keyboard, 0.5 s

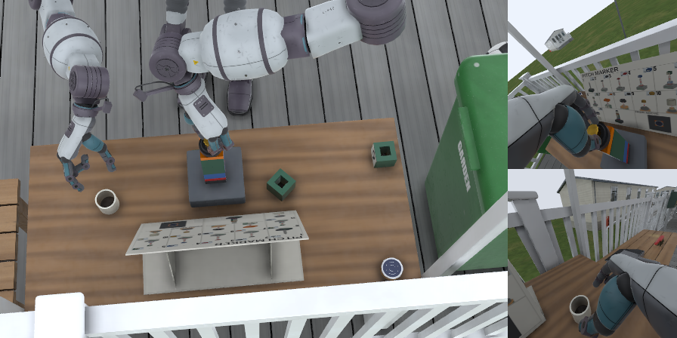R -430 1697 636, 34 80 -48, -82 1 -57, 48, tips 22 11 154, 21 105 154, 9 54 93. L -118 1518 661, 1 100 0, -72 0 69, 20, tips 22 -38 153, 34 -78 154, 8 -78 154. Camera 1804, -1 93 36, 100 1 0

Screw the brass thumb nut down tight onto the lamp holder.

L> d1 f1 s1 e52 x16 thumb 0 -4 -2 index 0 1 -1 middle 0 2 -1
